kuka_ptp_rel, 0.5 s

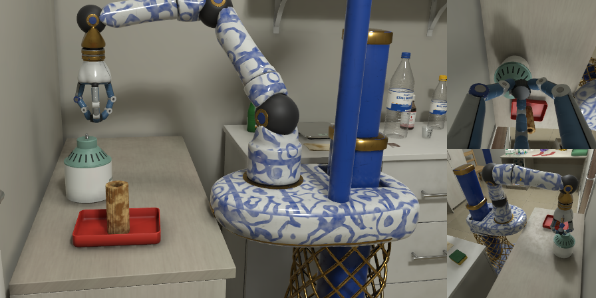R joints 63 39 68 86 -37 79 -146, 516 -164 993, 0 0 -100, -90 44 0, 26, tips 0 -21 146, 17 10 146, -19 11 146. Torso joints 465. Camera 434 1185 1310, -19 -94 -29, -98 19 3

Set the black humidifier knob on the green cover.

PTP_REL {A1 -6.33, A2 1.25, A3 1.07, A4 -4.76, A5 -1.03, A6 4.06, A7 -5.08}
GRIP(11.5)
